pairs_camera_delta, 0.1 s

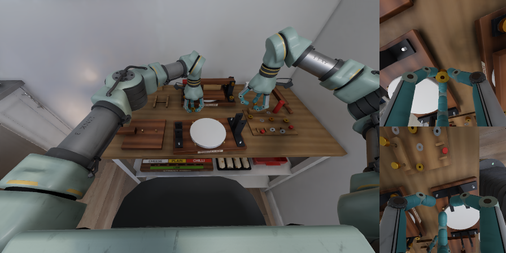R 278 -96 568, 1 62 78, -67 59 -46, 30, tips 0 -23 133, 20 12 133, -20 11 133. L 18 -95 681, 0 64 77, -15 -76 63, 21, tips 0 18 146, 17 -9 146, -16 -9 146. Base. Camera 552, 0 -64 -77

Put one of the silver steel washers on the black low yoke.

R: position x=+14 y=-1 z=+8 rotation rx=-0.1 ry=+1.3 rz=+1.6 grip=+1 thumb thumb_x=+0 thumb_y=+0 thumb_z=+0 index index_x=+0 index_y=+0 index_z=+0 middle middle_x=+0 middle_y=+1 middle_z=+1 | L: position x=-2 y=+0 z=+0 rotation rx=+0.0 ry=+0.0 rz=-0.1 grip=-15 thumb thumb_x=+0 thumb_y=-11 thumb_z=-5 index index_x=-15 index_y=+8 index_z=-8 middle middle_x=+15 middle_y=+8 middle_z=-8 | base forward=+0 left=+0 turn_left=+0.0
